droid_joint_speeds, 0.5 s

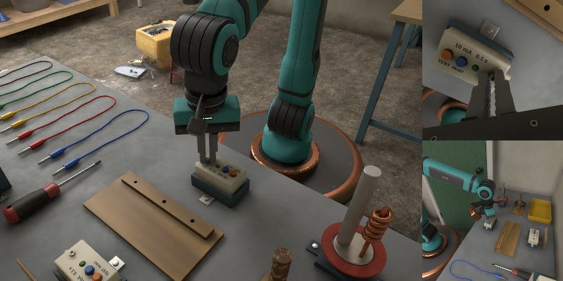R joints 10 -4 111 0 72 145, 601 -93 69, 0 0 -100, 43 -90 0, 8. Camera 1032 87 497, -71 -29 -64, -36 93 -1

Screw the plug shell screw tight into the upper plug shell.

[0.00, 0.00, 0.00, 0.00, 0.00, 0.04, 0.95]
